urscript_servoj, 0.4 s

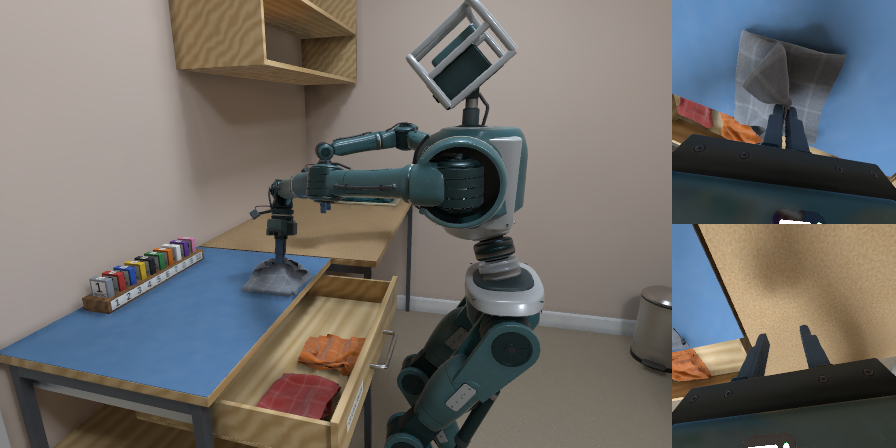R joints 105 56 -112 85 99 -81 -153, 509 -360 947, 0 0 -100, -1 -100 0, 43. L joints 87 -13 -108 38 92 -89 -128, 548 -18 868, 0 26 -96, 0 -96 -26, 6. Torso joints 380. Base. Camera 56 1050 1303, 27 -92 -27, -96 -28 -2
servoj([1.8361, 0.9777, -1.9596, 1.4832, 1.7336, -1.4136, -2.6638]) # right
rq_move(156) # right
servoj([1.5159, -0.2268, -1.8845, 0.6682, 1.6108, -1.5535, -2.2417]) # left
rq_move(241) # left
set_torso([0.380])
set_base([0.000, 0.000, 0.0000])

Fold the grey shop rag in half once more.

servoj([1.8374, 0.9775, -1.9590, 1.4829, 1.7347, -1.4153, -2.6640]) # right
servoj([1.3876, -0.3941, -1.8148, 0.3589, 1.4577, -1.5606, -2.3628]) # left
rq_move(239) # left
set_torso([0.379])
set_base([0.000, 0.000, 0.0001])
